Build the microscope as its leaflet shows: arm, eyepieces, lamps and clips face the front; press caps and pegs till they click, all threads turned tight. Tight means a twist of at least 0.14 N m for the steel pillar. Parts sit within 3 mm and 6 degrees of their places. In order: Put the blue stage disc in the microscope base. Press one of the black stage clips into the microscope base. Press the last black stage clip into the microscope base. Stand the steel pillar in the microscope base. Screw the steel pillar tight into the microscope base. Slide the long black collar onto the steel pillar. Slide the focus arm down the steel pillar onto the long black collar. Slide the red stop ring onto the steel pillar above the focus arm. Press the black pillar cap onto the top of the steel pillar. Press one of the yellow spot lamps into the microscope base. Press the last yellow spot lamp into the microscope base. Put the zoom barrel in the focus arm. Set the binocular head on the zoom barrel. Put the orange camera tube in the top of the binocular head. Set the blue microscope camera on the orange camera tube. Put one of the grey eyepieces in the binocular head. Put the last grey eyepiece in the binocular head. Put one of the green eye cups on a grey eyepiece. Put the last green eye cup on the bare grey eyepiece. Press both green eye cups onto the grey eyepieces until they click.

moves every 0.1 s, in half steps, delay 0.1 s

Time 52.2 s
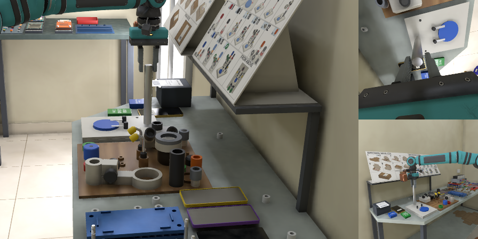C521 R479612647500600500404500472031

R499496498500364500500
R499496498500364500500
R500496496501366502500
R501498497501366502500
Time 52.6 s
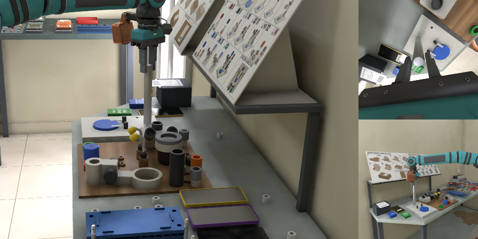C521 R479612647500600500450500413031

R501498497500378500486
R499498498500448500500
R499498498500530500500
R498498501500596500500
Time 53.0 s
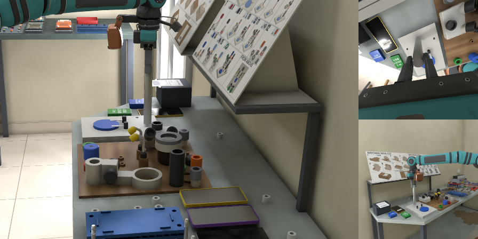C521 R480612647500600500502500400024

R498498501500626500500
R498498501500636500492
R498496501500638500500
R498496501500638500500
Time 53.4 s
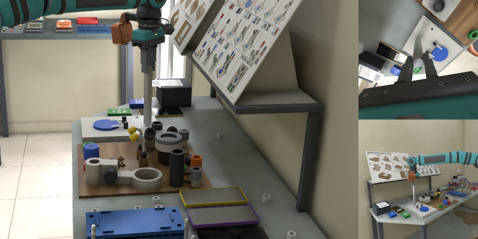C521 R480612647500600500440500420024

R497496499500638500500
R497496499500638500500
R497496499500624500510
R497496499500552500507
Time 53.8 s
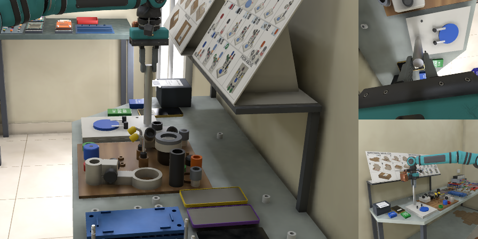C521 R480612647500600500401500484024

R496496500500470500500
R497498499500406500500
R499498498500378500500
R501498497500368500500
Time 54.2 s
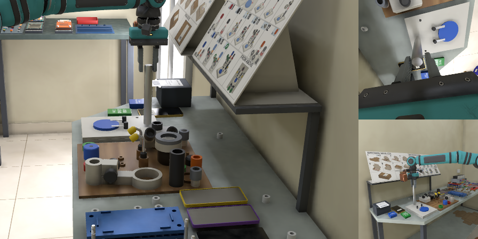C521 R479612647500600500404500471031

R501498497500366500500
R500496496500364500500
R498496497500364500500
R498496497500364500500
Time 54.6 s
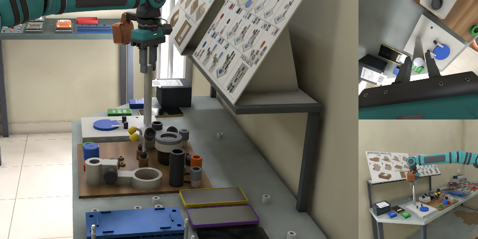C521 R479612647500600500450500413031

R499498498498378501486
R499498498498450501500
R499498498500532500500
R501498502500596500500
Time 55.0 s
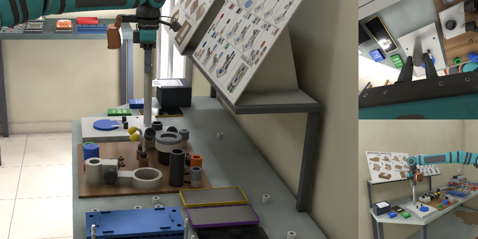C521 R479612647500600500501500400024

R500498500500624500500
R500498500500634500492
R500498500500638500500
R500498500500638500500
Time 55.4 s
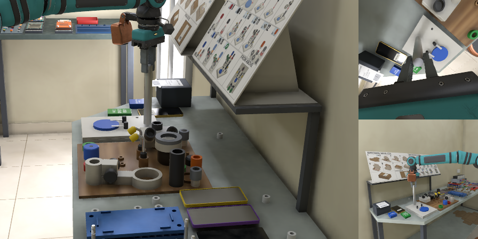C521 R479612647500600500440500420024

R499498498500638500500
R499498498500636500500
R497498499500628500500
R497496499500594500500
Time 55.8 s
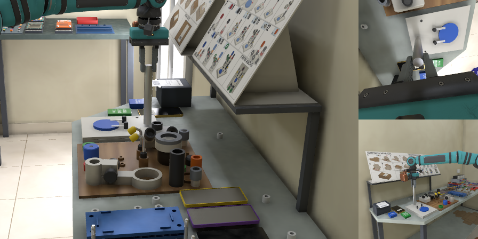C521 R480612647500600500401500485024

hold
R496496498
hold
hold
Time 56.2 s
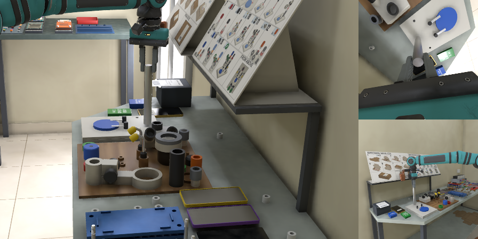C521 R480612647500600500401500516024

hold
R496496498500458500510
R496496498500414500507
R496498498500380500500
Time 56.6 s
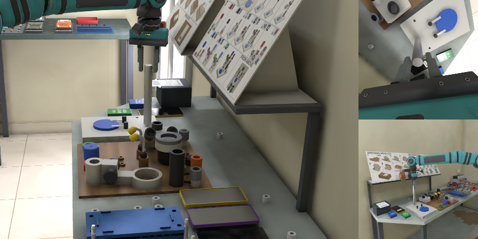C521 R479612647500600500400500506034

R499498498500368500500
R501498497500366500500
R501496497500364500500
R501498497500364500500
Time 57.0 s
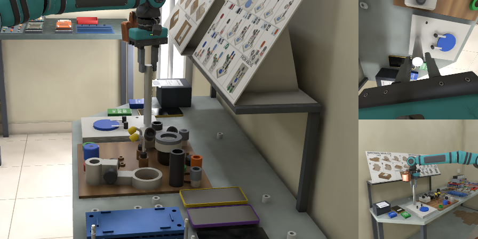C521 R479612647500600500421500438031

R499498498500364500500
R499498498498364501500
R499496498498378501486
R499496498500450500500
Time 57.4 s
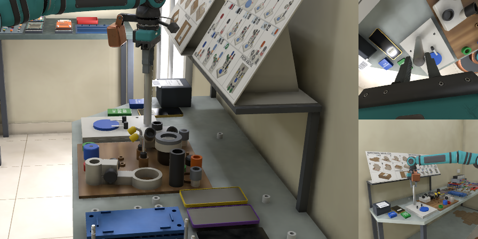C521 R479612647500600500486500401031

R500498496500532500500
R498498501500596500500
R498498501500624500500
R498498501500634500492
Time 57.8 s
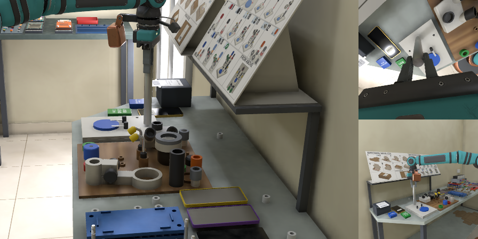C521 R480612647500600500474500404024

R498498501500638500500
R497496499500638500500
R497496499500638500500
R497496499500638500500
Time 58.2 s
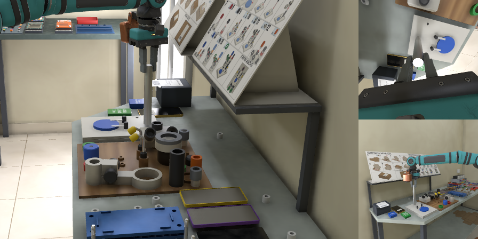C521 R480612647500600500414500448024

R497496499500624500510
R497496499500552500507
R497496499500470500500
R499498498500406500500
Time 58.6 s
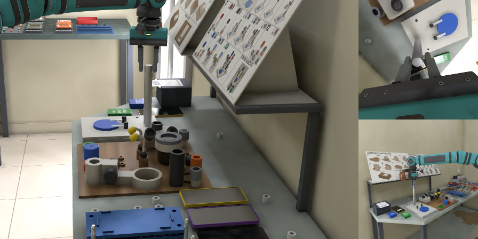C521 R479612647500600500400500500031

R498498497500378500500
R498498497500368500500
R498496497500364500500
R501498497500364500500
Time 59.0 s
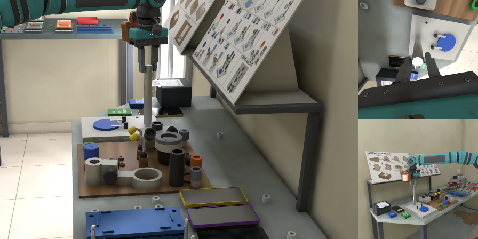C521 R479612647500600500421500438031

R501498497501364502500
R501498497501364502500
R499496498500378500486
R499496498500450500500
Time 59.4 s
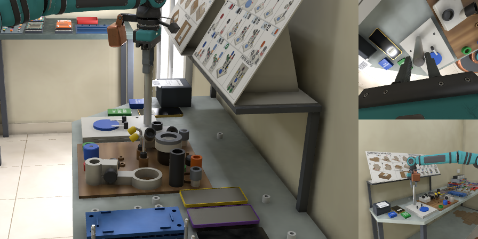C521 R480612647500600500486500401031

R499496498500532500500
R498496501500596500500
R498496501500624500500
R498496501500634500492
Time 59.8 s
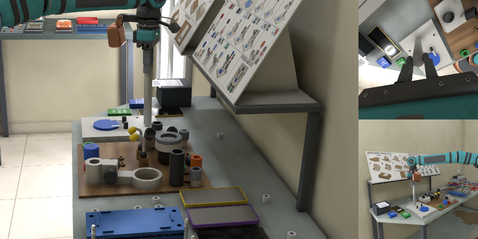C521 R480612647500600500474500404024

R497496499500638500500
R499496498500638500500
R497496499500638500500
R497496499500638500500
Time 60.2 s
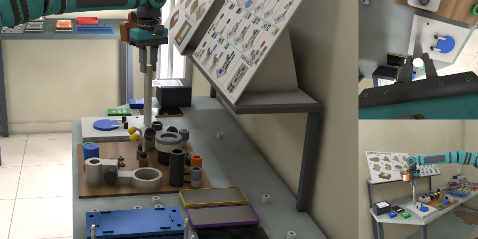C521 R480612647500600500415500448024

R497496499500624500510
R497496499500554500507
R498496497500470500500
R500498496500406500500
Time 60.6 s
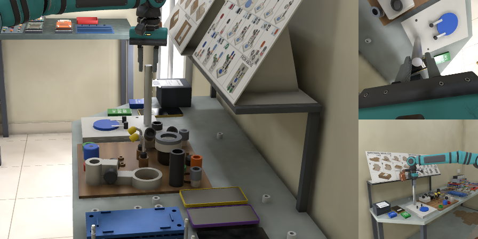C521 R479612647500600500400500500031

R500498496500376500500
R499498498500368500500
R499498498500364500500
R499496498500364500500
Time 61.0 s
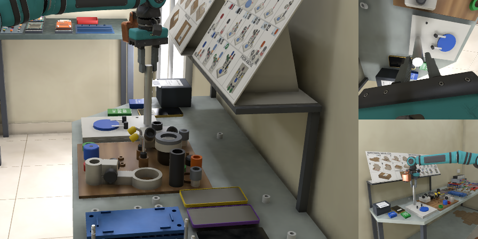C521 R479612647500600500421500438031

R499496498500364500500
R499496498498364501500
R499498498498378501486
R501498497500450500500
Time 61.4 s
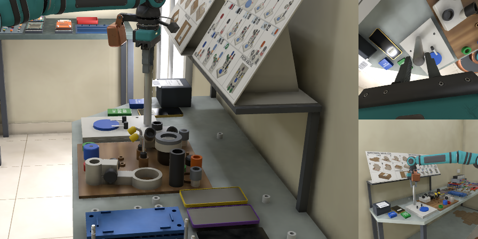C521 R479612647500600500486500401031

R499498498500532500500
R500498500500596500500
R500498500500624500500
R500498500500634500492
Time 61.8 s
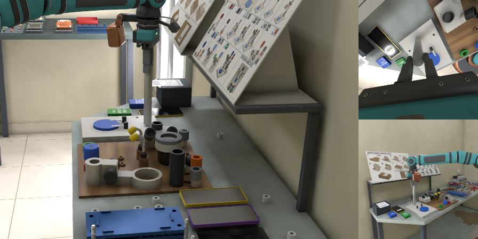C521 R479612647500600500474500403024

R499498498500638500500
R499498498500638500500
R499498498500638500500
R499498498500636500500
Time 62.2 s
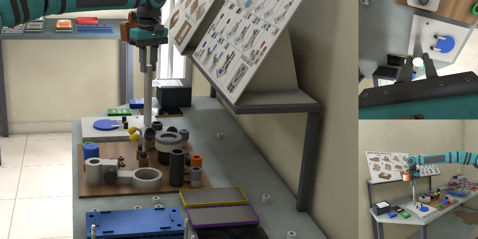C521 R480612647500600500414500449024

R498498497500628500500
R498498497500594500500
hold
hold
